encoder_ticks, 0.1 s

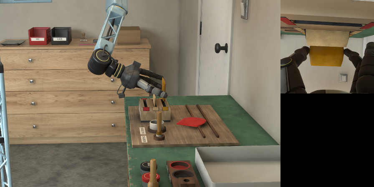R joints -17 101 -35 123 16 -88 -38, 574 -270 128, 85 -30 -44, 34 94 0, 104, tips 0 -66 176, 30 116 165, 0 61 178, -30 108 169. Torso joints 830. Camera -203 -1860 569, 38 89 -25, 92 -40 0
1852,3197,1650,3443,2230,1048,1614,104,0,-66,176,30,116,165,0,61,178,-30,108,169,830

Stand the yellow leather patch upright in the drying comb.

1855,3212,1660,3424,2245,1048,1607,89,0,-63,176,30,116,164,0,56,178,-30,109,168,830
